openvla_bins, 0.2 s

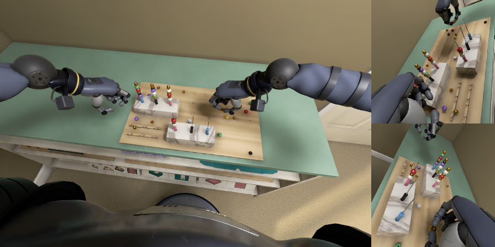R 126 -45 577, -3 55 83, -87 -43 25, 2, tips 18 34 106, 18 57 108, 7 44 63, -10 43 56, -22 41 51. L -227 -50 548, 4 55 83, -79 52 -31, 10, tips 18 -29 106, 18 -65 108, 7 -44 74, -10 -40 66, -21 -39 60. Base. Head 8 60. Camera 609, 0 -50 -86

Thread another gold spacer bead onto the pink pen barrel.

98 124 112 128 139 150 1 128 128 128 128 128 128 128 128 128 128 128 128 128 128 128 128 128 128 128 128 128 28 128 128 128 128 128 128 128 128 128 128 128 128 128 128 128 128 128 128 128 128
